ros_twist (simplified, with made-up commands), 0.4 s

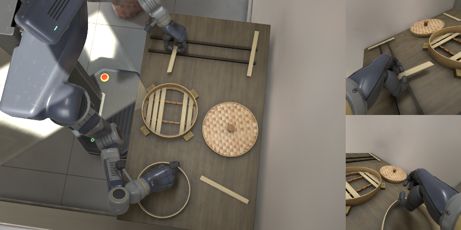R 379 -311 137, 20 48 -86, 87 31 38, 9, tips 17 30 106, 18 64 108, 6 44 74, -10 40 66, -21 39 59. L 336 154 49, -1 -38 -93, -99 12 -4, 4, tips 18 -32 107, 18 -60 108, 6 -43 69, -10 -41 61, -22 -40 55. Base. Camera 425 -422 1463, -4 21 -98, 99 14 -1

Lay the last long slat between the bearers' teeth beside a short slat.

right_twist: {linear: {x: 0.000, y: 0.000, z: 0.000}, angular: {x: 0.00, y: 0.00, z: 0.00}}
right_gripper: {position: 0.009}
right_thumb: {thumb_x: 0.000, thumb_y: 0.000, thumb_z: 0.000}
right_index: {index_x: 0.000, index_y: 0.000, index_z: 0.000}
right_middle: {middle_x: 0.000, middle_y: 0.000, middle_z: 0.000}
right_ring: {ring_x: 0.000, ring_y: 0.000, ring_z: 0.000}
right_little: {little_x: 0.000, little_y: 0.000, little_z: 0.000}
left_twist: {linear: {x: 0.036, y: -0.184, z: 0.112}, angular: {x: -0.03, y: -0.21, z: 0.10}}
left_gripper: {position: 0.002}
left_thumb: {thumb_x: 0.000, thumb_y: 0.000, thumb_z: 0.000}
left_index: {index_x: 0.000, index_y: 0.000, index_z: 0.000}
left_middle: {middle_x: 0.000, middle_y: 0.000, middle_z: 0.000}
left_ring: {ring_x: 0.000, ring_y: 0.000, ring_z: 0.000}
left_little: {little_x: 0.000, little_y: 0.000, little_z: 0.000}
cmd_vel: {linear: {x: 0.000, y: 0.000}, angular: {z: 0.000}}
